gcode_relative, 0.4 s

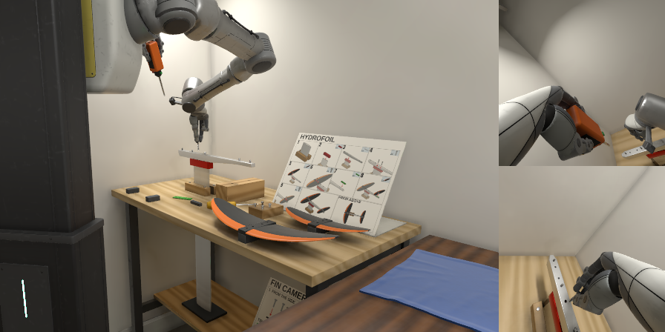R 740 -106 226, 6 0 -100, 100 3 6, 3, tips 17 40 135, 26 60 136, 7 58 135, -11 44 69. L 638 32 553, 38 -10 -92, -82 42 -39, 36, tips 14 -23 134, 25 -74 135, 7 -75 135, -11 -68 131. Base. Camera -829 -554 391, 97 14 -17, 15 -99 0

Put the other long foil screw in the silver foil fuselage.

T1 G91 G1 X0.6 Y4.3 Z-7.6 A0.0 B0.0 C0.0 S0.0
T2 G91 G1 X0.0 Y0.0 Z0.0 A0.0 B0.0 C0.0 S21.2
T2 M100 (ring) 0.6 -2.1 1.1
